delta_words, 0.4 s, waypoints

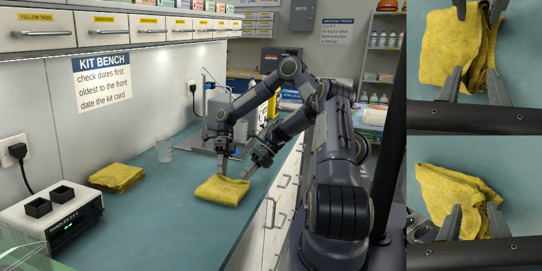R 74 525 1065, -10 78 -61, 35 60 72, 34. L 156 524 1028, -65 70 -28, 35 60 72, 34. Base. Camera 567, 0 33 94, 100 -1 0

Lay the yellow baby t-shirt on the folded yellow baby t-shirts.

R right 15 up 12 away 31 tipaway 3 tipright 1 L right 13 up 13 away 24 tipaway 3 tipright 1
